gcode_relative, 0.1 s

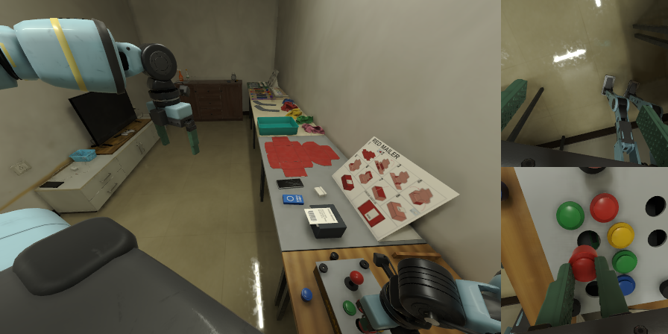R 345 -171 120, 0 0 -100, 52 -85 0, 22. L 420 425 411, 0 0 -100, 0 -100 0, 110. Base. Camera 125 40 651, 72 37 -59, 45 -89 0

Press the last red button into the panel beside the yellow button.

T1 G91 G1 X0.9 Y0.4 Z-8.6 A0.0 B0.0 C0.0 S12.5
